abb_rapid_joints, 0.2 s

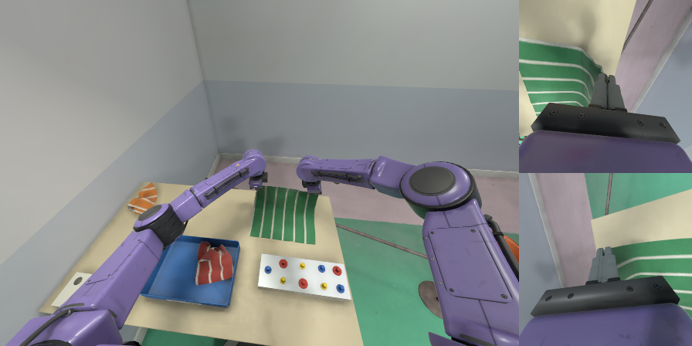R joints 107 16 41 72 -66 -74 -8, 645 -228 939, 26 -40 -88, -95 5 -30, 2. L joints 68 10 112 60 -99 -95 -18, 658 38 939, 30 -5 -95, 95 -4 30, 6. Torso joints 816. Base. Head 3 44. Camera 133 5 1536, 72 4 -70, 5 -100 0
T_ROB_R: MoveAbsJ [107.0,15.7,41.0,71.9,-66.5,-74.5,-8.2], vmax, fine, tool0;
T_ROB_R: g_MoveTo 1.9;
T_ROB_L: MoveAbsJ [67.8,9.9,111.7,60.4,-99.3,-94.8,-18.4], vmax, fine, tool0;
T_ROB_L: g_MoveTo 5.7;
Set_torso [815.8];
Set_base [0.0,0.0,0.0];
Set_head [3.1,44.0];

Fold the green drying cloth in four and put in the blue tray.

T_ROB_R: MoveAbsJ [106.3,15.2,41.0,70.6,-66.7,-73.9,-8.7], vmax, fine, tool0;
T_ROB_R: g_MoveTo 0.4;
T_ROB_L: MoveAbsJ [67.8,9.7,111.2,59.6,-100.3,-93.1,-19.1], vmax, fine, tool0;
T_ROB_L: g_MoveTo 4.8;
Set_base [0.1,0.0,0.0];
